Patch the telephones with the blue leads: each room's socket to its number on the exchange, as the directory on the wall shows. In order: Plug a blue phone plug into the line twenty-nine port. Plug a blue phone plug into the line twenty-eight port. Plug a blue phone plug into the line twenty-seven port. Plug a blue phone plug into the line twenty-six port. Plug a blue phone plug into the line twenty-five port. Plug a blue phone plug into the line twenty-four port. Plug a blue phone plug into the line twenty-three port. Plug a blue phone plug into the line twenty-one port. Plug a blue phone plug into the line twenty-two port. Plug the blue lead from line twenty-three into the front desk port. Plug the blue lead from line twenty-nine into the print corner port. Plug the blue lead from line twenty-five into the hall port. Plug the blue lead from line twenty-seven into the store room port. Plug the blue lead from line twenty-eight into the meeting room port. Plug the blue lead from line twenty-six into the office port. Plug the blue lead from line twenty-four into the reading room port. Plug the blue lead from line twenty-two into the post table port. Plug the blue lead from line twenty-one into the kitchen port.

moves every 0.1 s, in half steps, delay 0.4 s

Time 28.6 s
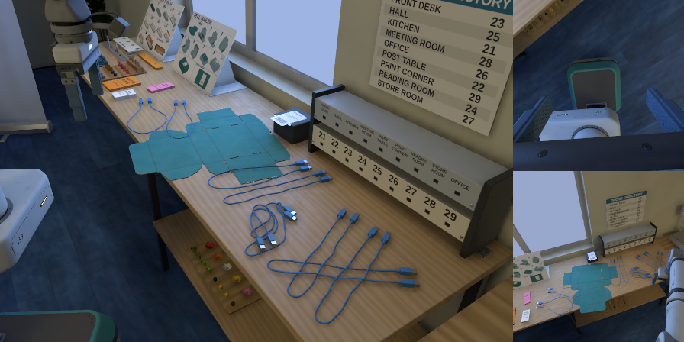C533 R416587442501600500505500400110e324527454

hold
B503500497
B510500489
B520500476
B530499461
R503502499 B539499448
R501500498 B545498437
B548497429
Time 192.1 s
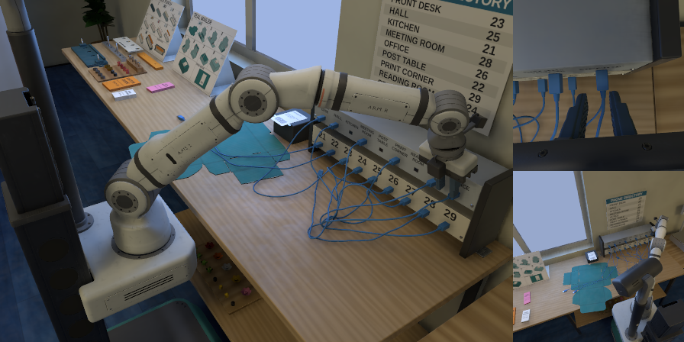C533 R608641449531593520556500417025e498584451

R396510520502472499500
R402516537503472500500
R407522547501470502500
R414526555501470502500
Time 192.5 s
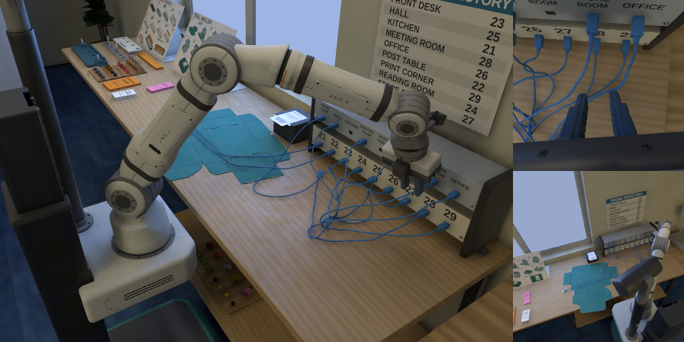C533 R587639447529592526567500426025e480569450

R417528563503470500500
R417528563503472500500
R417528563503476500500
R419530561503478500500
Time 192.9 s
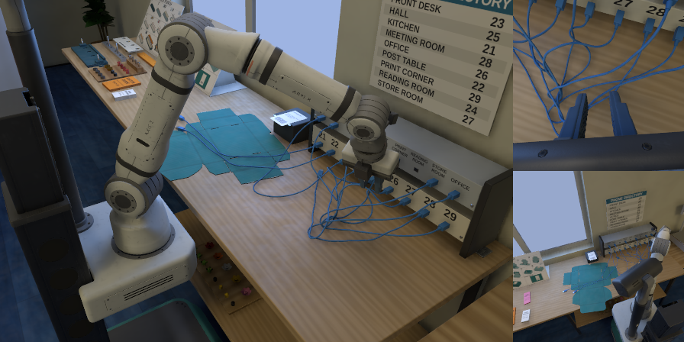C533 R563643455523592533583500444025e466560453

R429540561502482499500
R446558560500488500500
R469574558501494502500
R493586549
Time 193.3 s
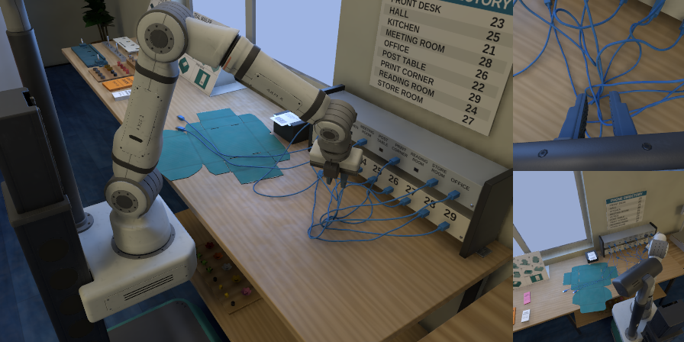C533 R546650469516591538592500460025e455555457

R507580538
R509564528
R505540516
R502516506
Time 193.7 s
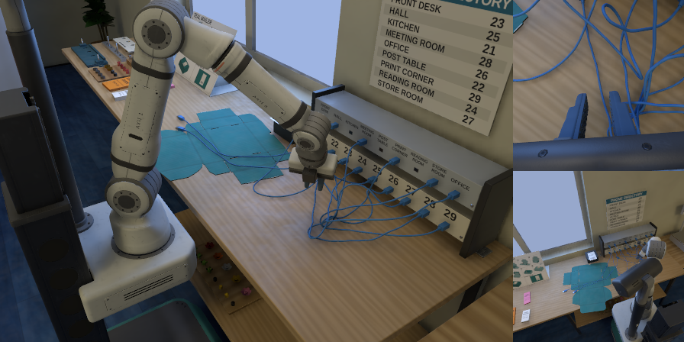C533 R536663481514591540595500468025e452554460

hold
R500498500
hold
R502506503500498500500
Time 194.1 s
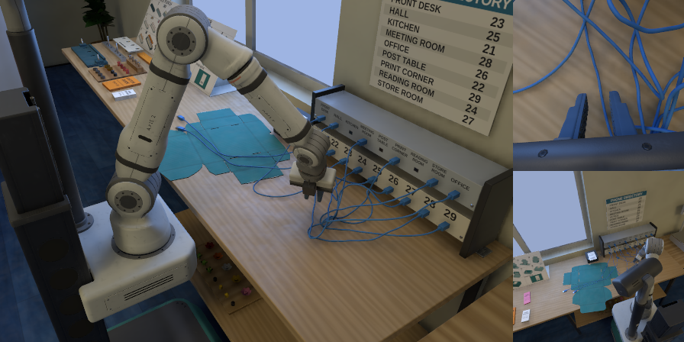C533 R538675486513591540595501468025e462558462

R503516508500496500500
R506526511500496500500
R507532512500496500500
R506530513
R504524512500498500500
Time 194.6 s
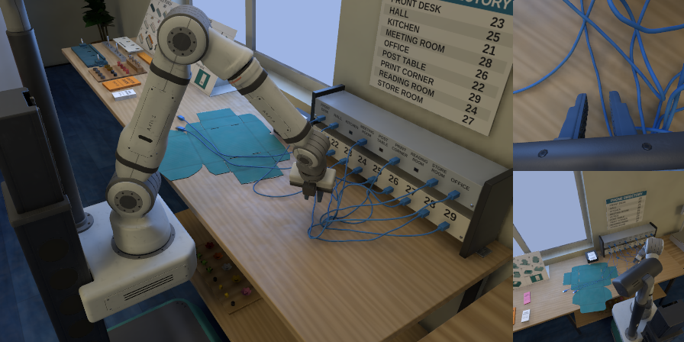C533 R538675486513591540595500468025e463558462

R501516507
hold
hold
hold
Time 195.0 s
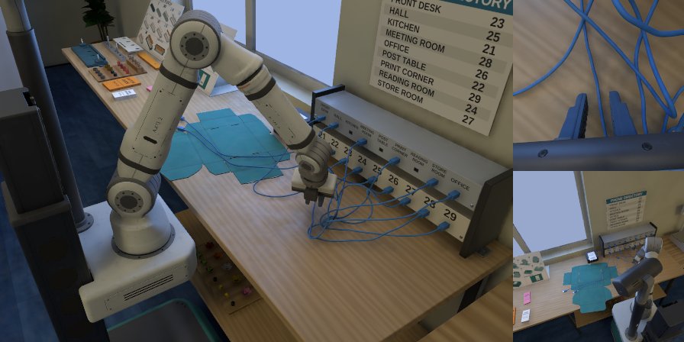C533 R539682489512591541596501471025e469561463

R500500500500500500475
hold
hold
hold
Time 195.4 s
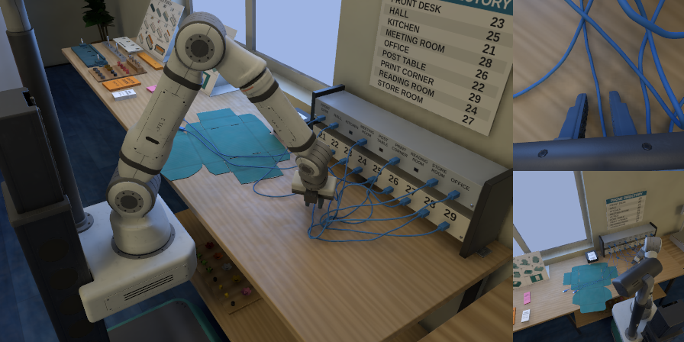C533 R539684490512591541596500471025e470562463

hold
hold
R495496491
R489494476
R475492459500502500500
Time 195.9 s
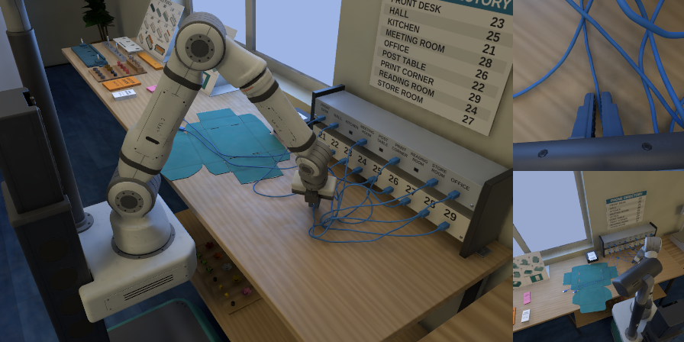C533 R539684490512591541596500471007e470562463

R467492445500504500500
R458492437500510500500
R452496433500516500500
R448498431498520501500
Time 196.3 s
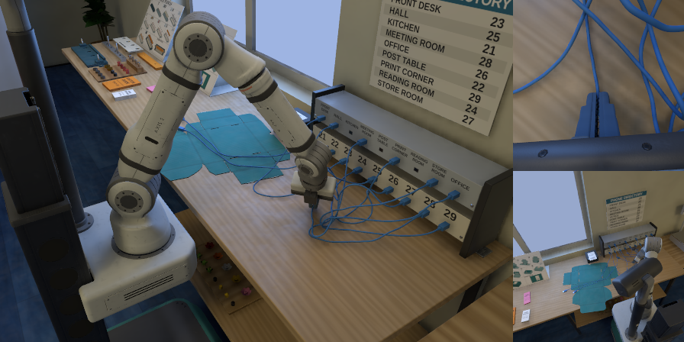C533 R538683488512591541596500471001e469561463

R448502431498522501500
R452504433498522501500
R457506435500520500500
R462506446500516500500
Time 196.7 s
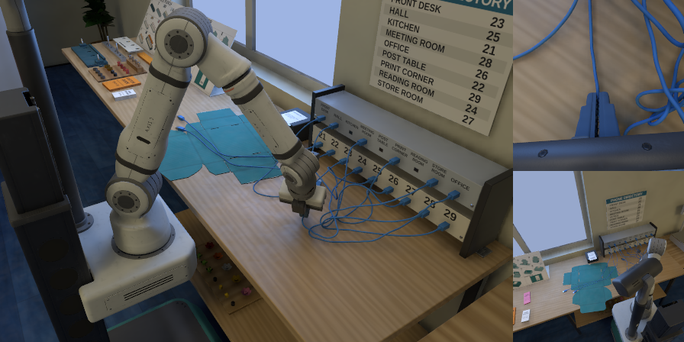C533 R530682475515590540593500464001e462558458

R469506458498510501500
R481502472498506501500
hold
hold
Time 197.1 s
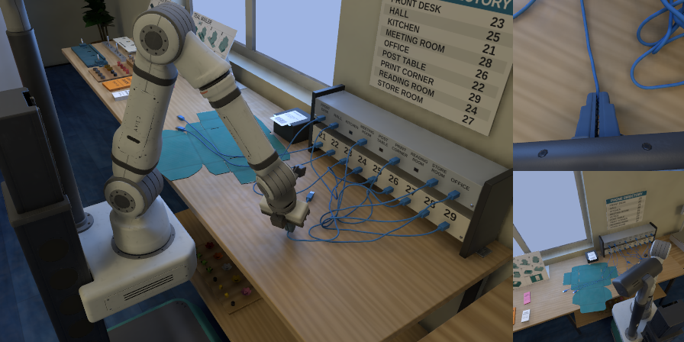C533 R520682461521590537587500450002e454555453

hold
hold
hold
R500500500500500500523
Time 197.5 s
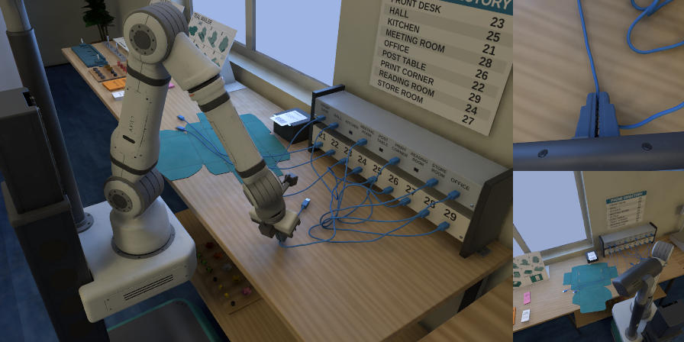C533 R515683454523591536584500446002e451555451

hold
hold
hold
hold
hold
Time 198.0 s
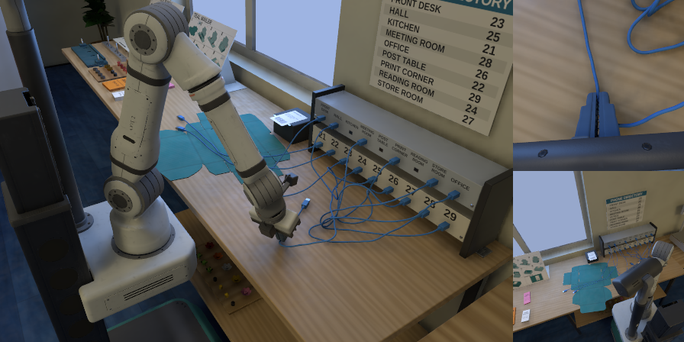C533 R515683454523591536584500446002e451555451

R502492506
R507476515
R516466533500498500500
R526466553500496500500
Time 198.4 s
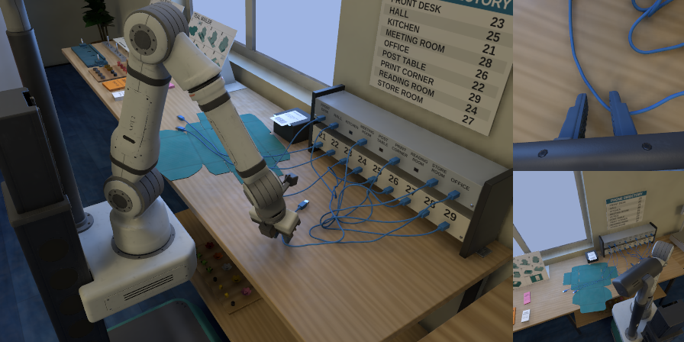C533 R515683454523591536584500446025e451555451

R536476571500494500500
R540486580500490500500
R541492585500488500500
R539496582502490499500
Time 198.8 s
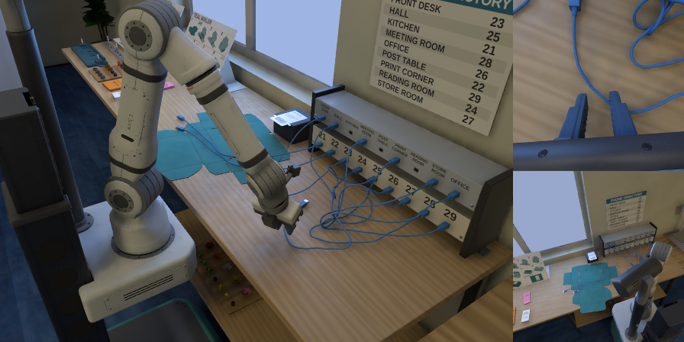C533 R517678459522591536584500446025e448554454

R533496571502492499500
R526496553502494499500
R519498534500496500500
hold
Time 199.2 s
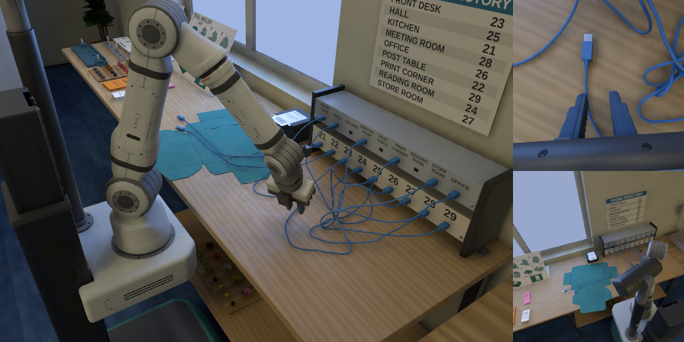C533 R526675476519591537588501453025e451554459

hold
R499500498502500499500
hold
hold
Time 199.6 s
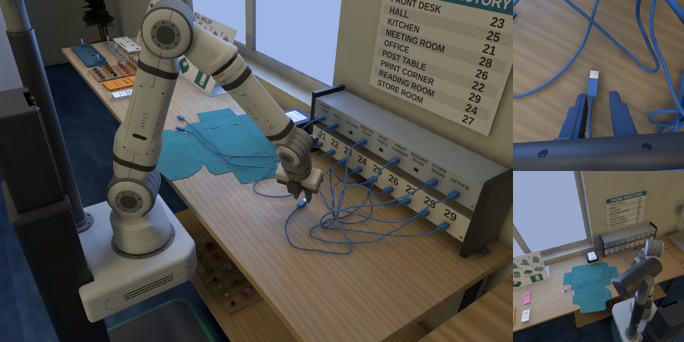C533 R530675486518591538590500456025e455555462

R500498500
R497504502500506500500
R495516507500518500500
R493526511500524500500
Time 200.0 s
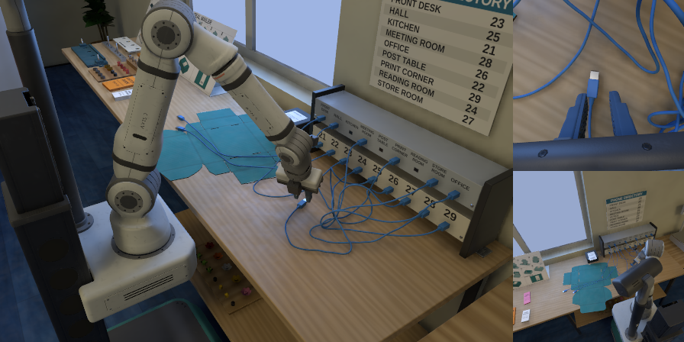C533 R531675486518591538590500456025e455555462

R494530512500526500500
R499530511502520499500
R500528510
R503520508500502500500
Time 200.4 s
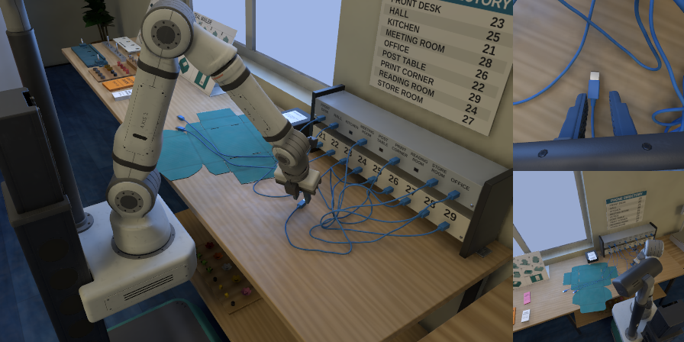C533 R530677487522591536586500449025e455555463

hold
R500502500
hold
hold
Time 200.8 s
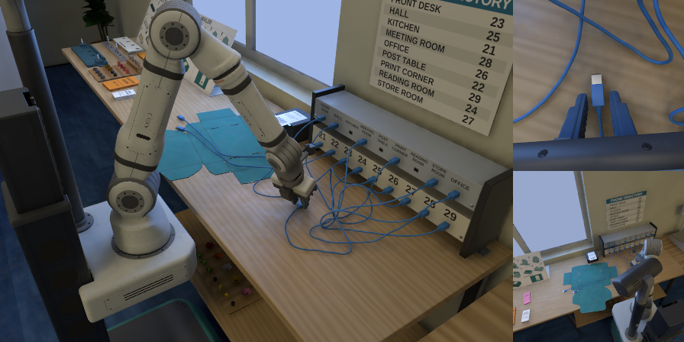C533 R530683490526590535580500439025e458556464

R500500500500500500475
hold
hold
hold
hold
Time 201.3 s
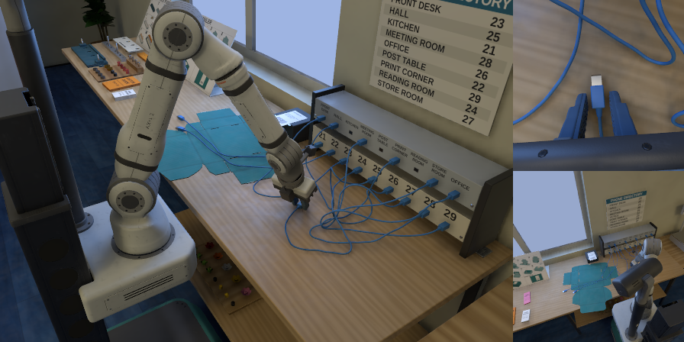C533 R530684490526590534580500439025e459557465

hold
R498490497
R494472492
R490450487500502500500
R488432484500504500500
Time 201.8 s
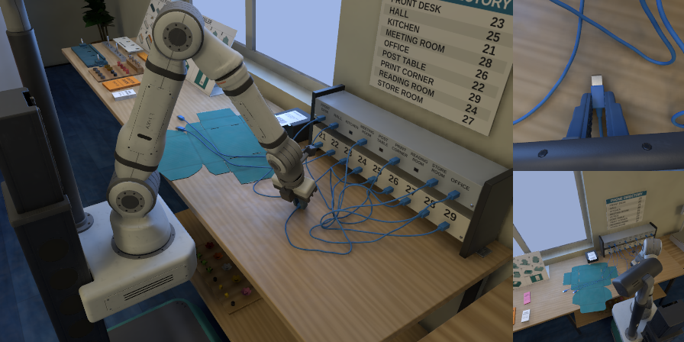C533 R530684490526590534580500439014e459557465

R486416483500506500500
R485406481500508500500
R486402478500508500500
R486402478500510500500
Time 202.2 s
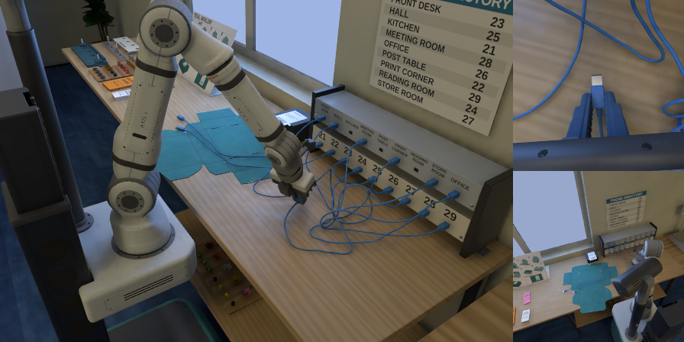C533 R528677488526590534579500439014e454555464

R497406477498510501500
R517412476498512501500
R547434476500512500500
R577464478500512500500
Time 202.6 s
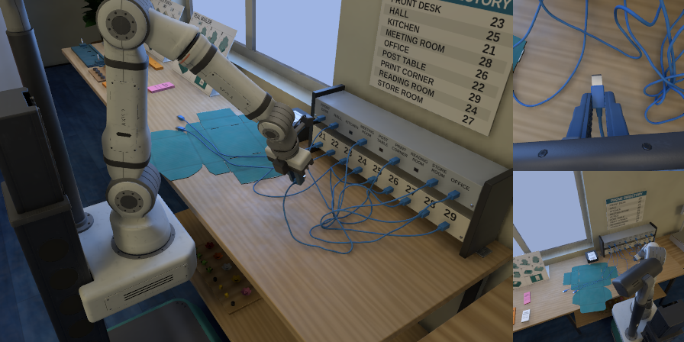C533 R525657484529590533575500434014e435551462

R596488480500512500500
R602498481500512500500
R599500481500512500500
R600500482500512500500
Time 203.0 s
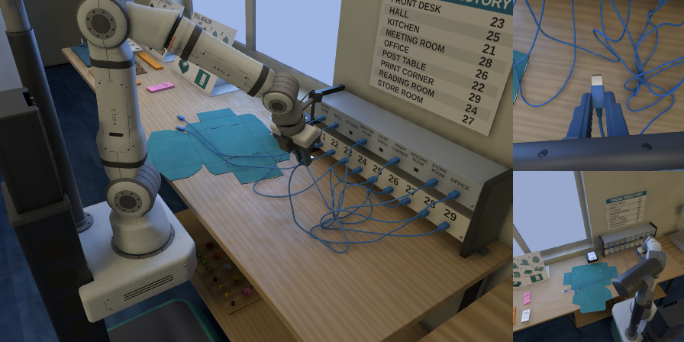C533 R529641479531590530570500429014e427550462

R602502481500512497500
R600502482500512497500
R600502482499510498500
R600504482500508500500
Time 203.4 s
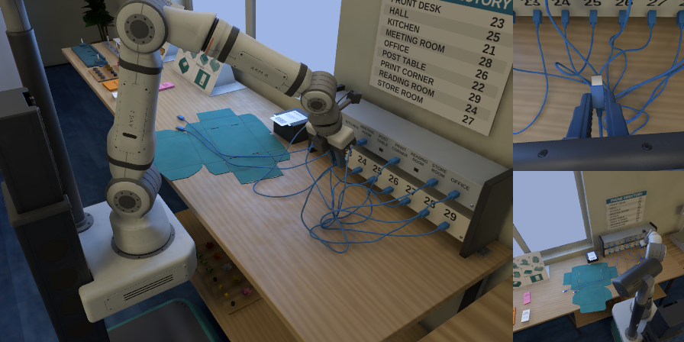C533 R549639475532591527564501423014e444552461

R587518488
R566538499500504497500
R550540512
R541520516
